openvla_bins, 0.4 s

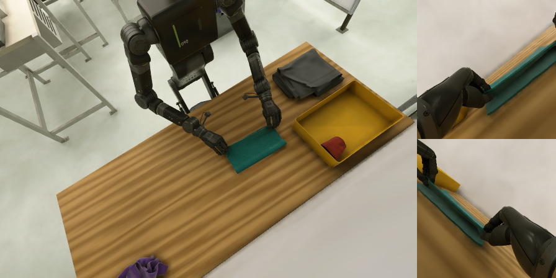R 92 52 1016, 63 64 44, 49 11 -86, 0, tips 15 39 125, 18 52 126, 4 51 125, -12 47 122, -27 49 109. L 325 -61 1031, 24 89 39, -6 -39 92, 0, tips 17 -39 125, 23 -51 126, 2 -47 126, -12 -47 122, -27 -49 109. Base. Camera 1786, -14 -40 -91

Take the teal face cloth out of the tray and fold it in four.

130 129 126 128 128 128 0 126 105 136 129 147 134 128 141 130 128 136 128 126 138 129 128 130 126 128 128 128 0 126 149 137 130 110 134 128 114 132 127 118 129 127 117 129 128 128 128
